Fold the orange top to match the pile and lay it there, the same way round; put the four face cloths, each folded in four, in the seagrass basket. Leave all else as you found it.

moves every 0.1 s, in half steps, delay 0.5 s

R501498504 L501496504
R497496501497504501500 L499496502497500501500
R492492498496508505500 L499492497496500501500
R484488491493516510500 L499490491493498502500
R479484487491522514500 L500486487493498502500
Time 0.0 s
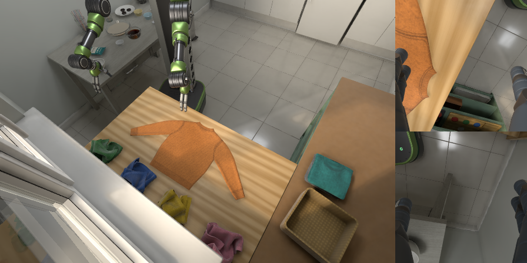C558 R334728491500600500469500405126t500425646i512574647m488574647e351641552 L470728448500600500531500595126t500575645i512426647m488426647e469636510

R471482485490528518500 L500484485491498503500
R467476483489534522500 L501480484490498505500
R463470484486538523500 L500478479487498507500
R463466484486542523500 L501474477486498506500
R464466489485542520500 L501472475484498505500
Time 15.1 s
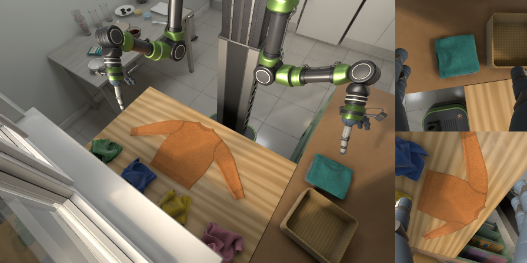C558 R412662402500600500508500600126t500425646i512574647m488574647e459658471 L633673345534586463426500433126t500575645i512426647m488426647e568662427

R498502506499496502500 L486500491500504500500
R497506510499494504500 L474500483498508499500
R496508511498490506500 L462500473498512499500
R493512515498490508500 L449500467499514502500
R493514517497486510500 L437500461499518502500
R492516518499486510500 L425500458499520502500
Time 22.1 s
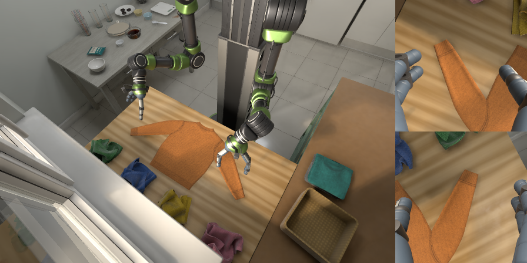C558 R404705418458587473446500584126t500425646i512574647m488574647e481691495 L523708332489589455403500524096t500557646i512444647m488444647e567692431

L516532482514506494500i500507500m500507500
L516534482514506496500t500493499i500506499m500506499
L514534481514506494500i500504500m500504500
L514536483516506495500t500493498i500506499m500506499
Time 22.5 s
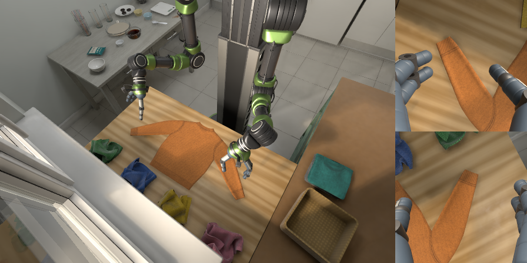C558 R404706418458587473446500584126t500425646i512574647m488574647e481691495 L526713329490592463404500528070t500544646i512457647m488457647e566692424

L511536485516506495500t500499500i500501500m500501500
L511538485516504497500t500496500i500503500m500503500
L511538487514504496500t500501501i500500501m500500501
L511538487514506496500
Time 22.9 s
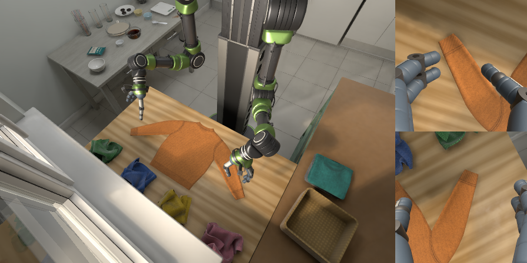C558 R404705418458587473446500584126t500425646i512574647m488574647e481691495 L528719326491596472405501531051t500534645i512466646m488466646e565691418

L510538488514506494500
L508540488514506494500
L508542488514504494500
L506542489512504495500i500500499
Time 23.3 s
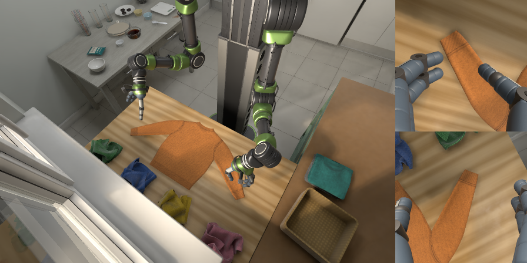C558 R404706418458587473446500584126t500425646i512574647m488574647e481691495 L530725323493598481406500534043t500530645i512470646m488470646e564690411

L505544491511504497500m500500499
L505542491509504497500
L506540494509504497500
L504534495508504496500
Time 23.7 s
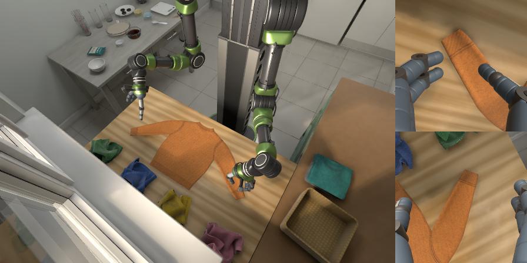C558 R404705418458587473446500584126t500425646i512574647m488574647e481691495 L532732321496599490407500537045t500531645i512469647m488469647e563689406

L503528497
L503522499503502497500
hold
hold
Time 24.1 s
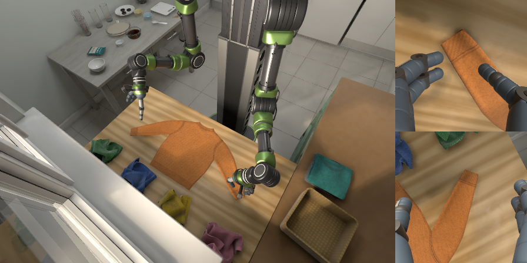C558 R404706418458587473446500584126t500425646i512574647m488574647e481691495 L533739319498600497408499539044t500531645i512470646m488470646e563687400

L499500502
hold
hold
Lt500498500i500501500m500501500
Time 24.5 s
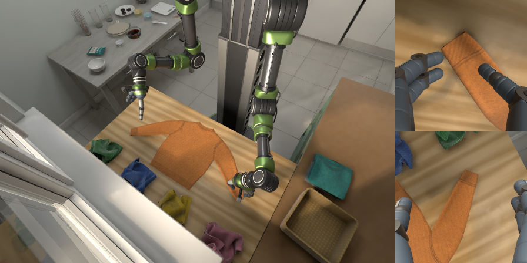C558 R404706418458587473446500584126t500425646i512574647m488574647e481691495 L533744318500600500409500541045t500531645i512470646m488470646e562686397

L499502502
L497506503500504500500t500492498i500506499m500506499
L495510503500506500500t500497500i500504500m500504500
L495512503499508502500t500493498i500505499m500505499
L495512503499508502500t500501501i500499501m500499501
L495512503500508500500t500497500i500502500m500502500
L492512504500508500500t500503501i500500501m500500501
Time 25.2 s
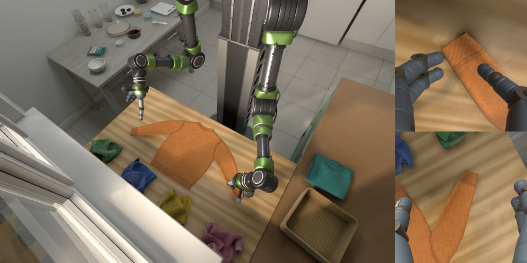C558 R404706418458587473446500584126t500425646i512574647m488574647e481691495 L533745318500600500409500541042t500530645i512470646m488470646e562686397

L495512503500508500500
L497512503
L499510502
L499508502
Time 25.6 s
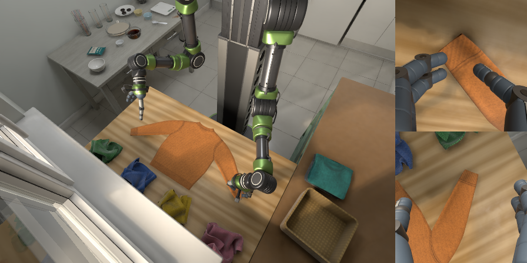C558 R404706418458587473446500584126t500425646i512574647m488574647e481691495 L532747318499600500411500545034t500525645i512474646m488474646e562686396

L499508502
L499508502
L501508503
L502508501
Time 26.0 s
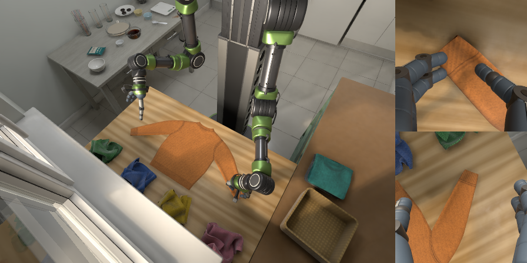C558 R404706418458587473446500584126t500425646i512574647m488574647e481691495 L531749319500600500412500548035t500527645i512474647m488474647e561685395

L502506501
L500506500
L499506502
L499508502
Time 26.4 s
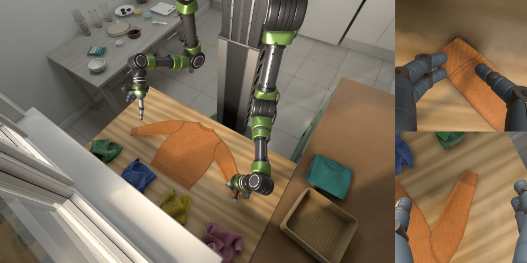C558 R404706418458587473446500584126t500425646i512574647m488574647e481691495 L531751319500600500412500548036t500527645i512474647m488474647e561685395

L501508503
L501510503
L499498502i500499500
Lm500499500
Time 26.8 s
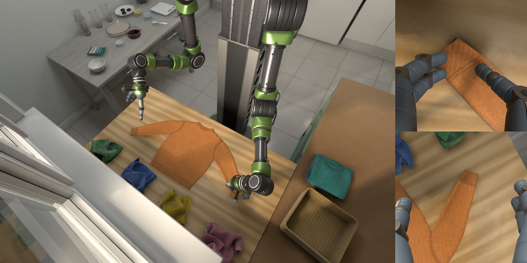C558 R404706418458587473446500584126t500425646i512574647m488574647e481691495 L531752318500600500412500548036t500527645i512474647m488474647e561685395

L499498502
hold
hold
hold
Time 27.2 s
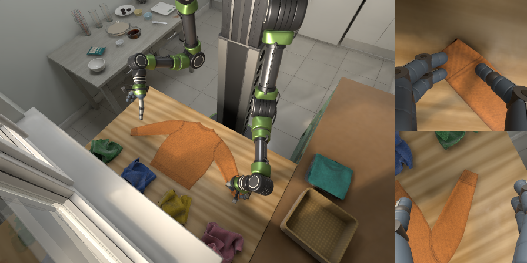C558 R404705418458587473446500584126t500425646i512574647m488574647e481691495 L531753318500600500412500548035t500527645i512475646m488475646e561685394

L501500503i500499501
L501502503
hold
L501504503
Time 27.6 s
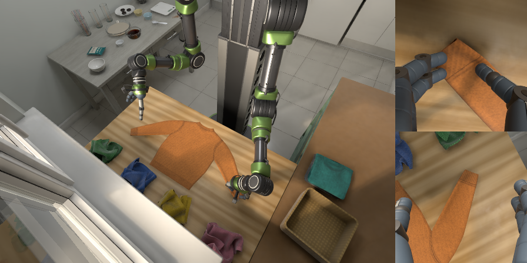C558 R404706418458587473446500584126t500425646i512574647m488574647e481691495 L531753318500600500412500548036t500527645i512474646m488474646e561685395

hold
Li500498500
L499504502t500498500i500501500m500501500
L499504504t500493498i500506499m500506499
L496504505t500486496i500511498m500511498
L494504506t500479492i500517495m500517495
Lt500482493i500516495m500515495
L494502505t500488496i500511497m500511497
L494500505t500495500
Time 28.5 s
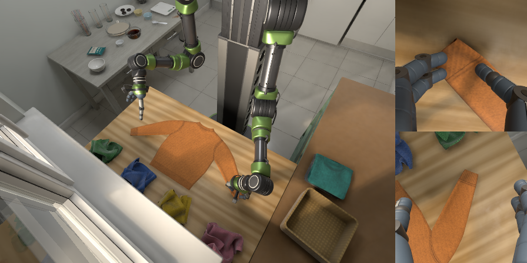C558 R404706418458587473446500584126t500425646i512574647m488574647e481691495 L531753319500600500412500548035t500526645i512474646m488474646e561685395

L494502505t500500502i500502501m500502501
L494504505t500501502i500502501m500501501
L496506505t500502502i500501501m500500501
L496506507t500499501i500503500m500502500
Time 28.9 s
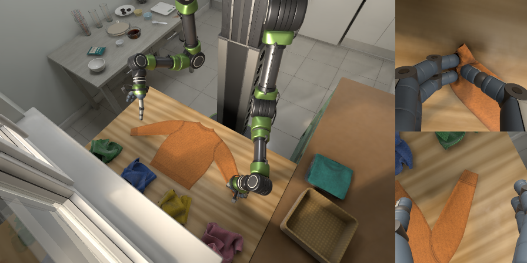C558 R404706418458587473446500584126t500425646i512574647m488574647e481691495 L530754319500600500412500548000t500506638i512491642m488490642e561685395

L494506506
L494506506t500493498i500506499m500506499
L494506506t500491496i500508498m500508498
L494504506t500490495i500510497m500510497
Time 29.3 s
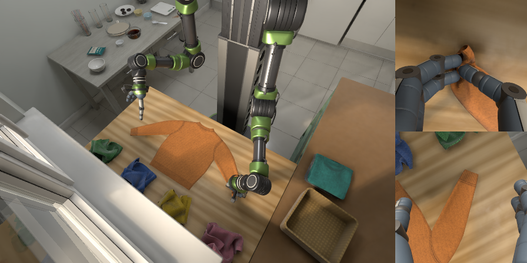C558 R404705418458587473446500584126t500425646i512574647m488574647e481691495 L529754319500600500412500548000t500506640i512492643m488492643e561685395

L493506508t500489494i500511496m500510496
Lm500510496
L495504509t500488494
L496504507
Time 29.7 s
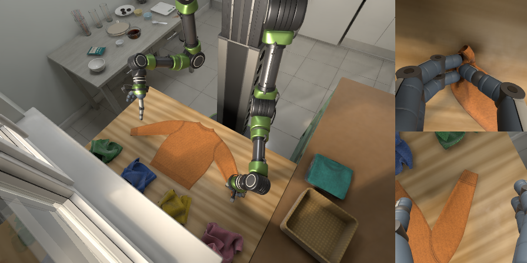C558 R404705418458587473446500584126t500425646i512574647m488574647e481691495 L529754320500600500412500548000t500505641i512493643m488492643e560685395

hold
hold
L501506504i500511496m500510496
hold
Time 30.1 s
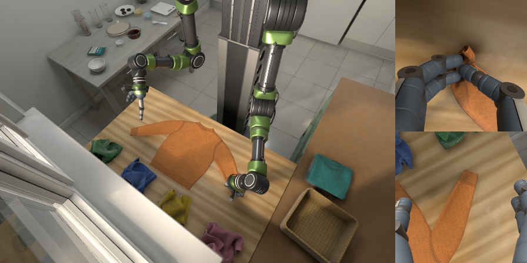C558 R404706418458587473446500584126t500425646i512574647m488574647e481691495 L528754320500600500412500548000t500505641i512493643m488493644e560686396

hold
L494480506499500497500
L486460510500500494500
L477442514499500491500
L474438515497500491500t500487494m500510496
L470438516496500492500i500511495
L470440516496498492500m500511495
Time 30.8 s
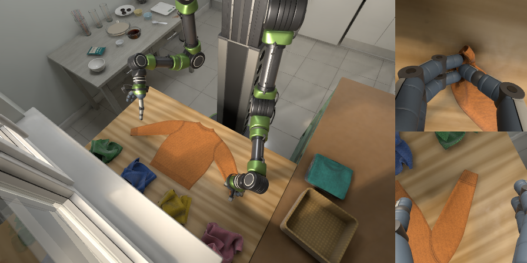C558 R404705418458587473446500584126t500425646i512574647m488574647e481691495 L527754321500600500412500548000t500505641i512494644m488494644e560686396

L467444517496498492500i500512495
L465448518496498492500t500487493
L463452518496498492500
L460454519496498492500
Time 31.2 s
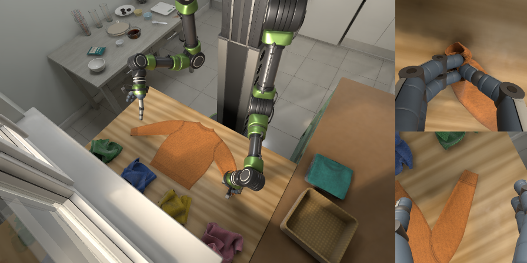C558 R404706418458587473446500584126t500425646i512574647m488574647e481691495 L524746322504600499413504548000t500506641i512494644m488494644e559686398

L460456521496498492500
L458458520496500492500
L455462522496500492500
L454466521496500492500
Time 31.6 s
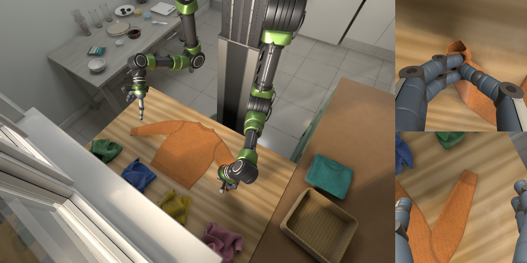C558 R404706418458587473446500584126t500425646i512574647m488574647e481691495 L519737325508600496412509547000t500505642i512494644m488494644e557687400

L453470523496498492500
L453474523496498492500
L450476524496498492500
L450480524496498492500
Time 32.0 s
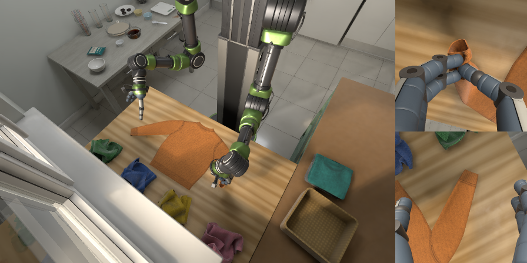C558 R404706418458587473446500584126t500425646i512574647m488574647e481691495 L512730328513599494412514546000t500505642i512494644m488494644e555687401

L450484524496498492500
L453488523496498492500
L465494516
hold
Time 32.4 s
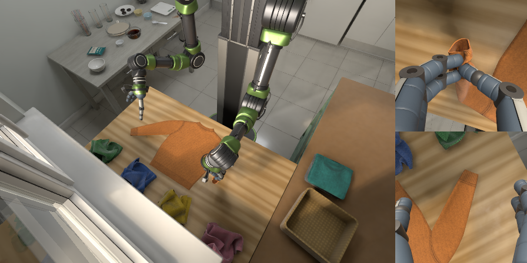C558 R404706418458587473446500584126t500425646i512574647m488574647e481691495 L505725331517598492413519545000t500505642i512494644m488494644e551686401

hold
hold
hold
hold
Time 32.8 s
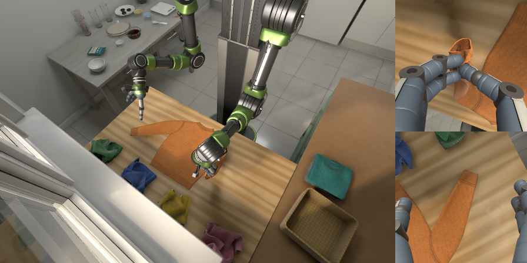C558 R404706418458587473446500584126t500425646i512574647m488574647e481691495 L496722335522597490414524544000t500505642i512494644m488494644e548686401

hold
L502498501
hold
hold
L486496506497500497500
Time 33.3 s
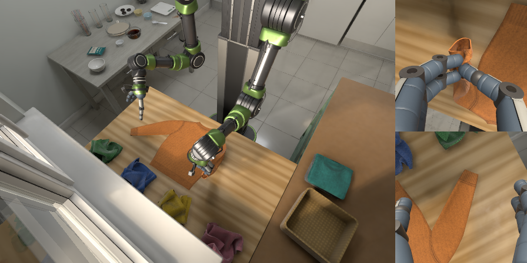C558 R404706418458587473446500584126t500425646i512574647m488574647e481691495 L494722336523597489414525544000t500505642i512494644m488494644e546685401

L469494513495500494500
L454496519494500492500
L450500524494498492500
L450508524494498492500
L452512525496498492500
L453516523496498492500
L454520521496498492500
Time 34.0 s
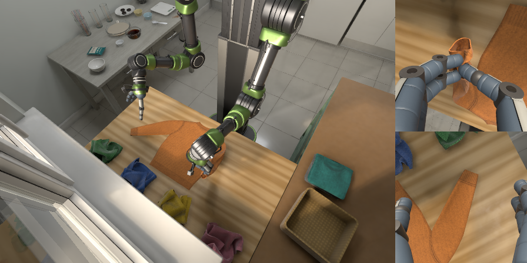C558 R404705418458587473446500584126t500425646i512574647m488574647e481691495 L492721336524596488414527543000t500505642i512494644m488494644e545685401

L455524522496498492500
L455528522496500492500
L458532520496500492500
L460536521495500494500
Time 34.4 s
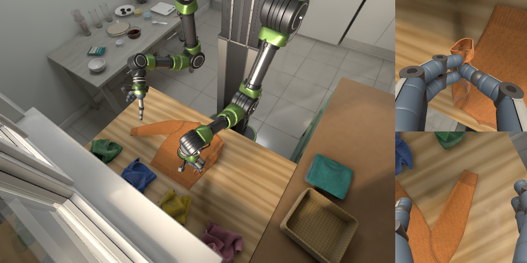C558 R404706418458587473446500584126t500425646i512574647m488574647e481691495 L484722340529595485415533542000t500505642i512494644m488494644e541684401

L462538520495498494500
L465540518495498494500
L465544516496498492500
L468548515496498492500
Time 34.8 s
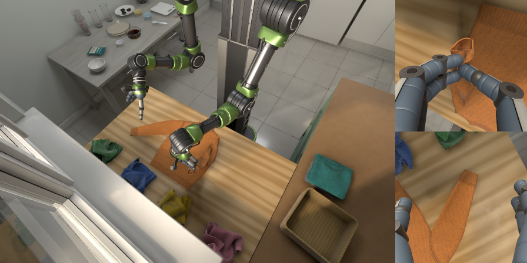C558 R404706418458587473446500584126t500425646i512574647m488574647e481691495 L476726343534593484416538540000t500505642i512494644m488494644e536682401

L470550516496498492500
L472554514496498492500
L475556513496500492500
L480554510496500492500
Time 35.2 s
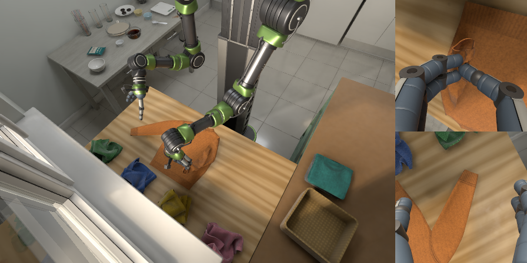C558 R404706418458587473446500584126t500425646i512574647m488574647e481691495 L469732346538591482418542538000t500505642i512494644m488494644e532681402

L487538508
hold
hold
hold
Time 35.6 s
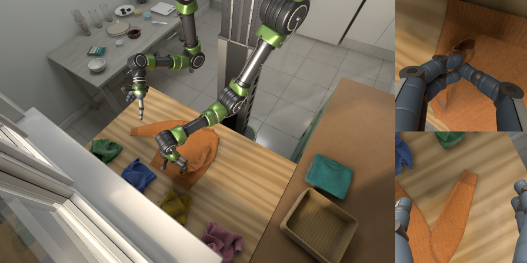C558 R404706418458587473446500584126t500425646i512574647m488574647e481691495 L464741349543588481420547537000t500505642i512494644m488494644e526678401

hold
R497500501501498498500t500508500i500492500m500492500 L499496504
R493504502503498497500t500512500i500488500m500488500 L496492507501500503500
R487508502504496495500t500511500i500489500m500489500 L490486512
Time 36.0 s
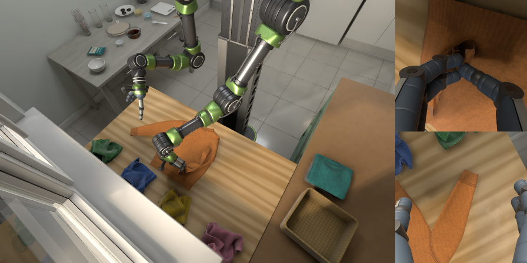C558 R404706418458587473446500584126t500425646i512574647m488574647e481691495 L461748350546586479421551536000t500505642i512494644m488494644e522675400

R482512503506494494500t500510499i500490499m500490499 L486482517501502504500
R479516502507492492500t500511500i500489500m500489500 L483478522503502505500
R477518501509490490500t500511500i500489500m500489500 L479476527502502507500
R474522502509490490500t500512500i500488500m500488500 L476474528504502508500
